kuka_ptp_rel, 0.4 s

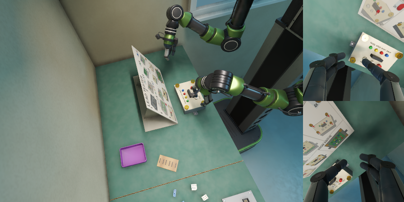R joints 31 -6 129 40 -105 123, 392 -331 178, 0 0 -100, -74 -68 0, 29, tips 0 -24 145, 12 23 146, -12 23 147. L joints -30 -7 123 29 -87 139, 372 -8 141, 0 -1 -100, 22 -98 1, 39, tips 0 29 146, 12 -27 147, -12 -27 146. Torso joints 663. Base. Camera 724 365 926, -13 -51 -85, -92 38 -9

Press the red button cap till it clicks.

R: PTP_REL {A1 0.00, A2 -0.05, A3 0.08, A4 0.00, A5 -0.01, A6 0.00}
R: GRIP(29.4)
L: PTP_REL {A1 17.61, A2 1.74, A3 2.73, A4 7.39, A5 -11.68, A6 -10.34}
L: GRIP(40.2)
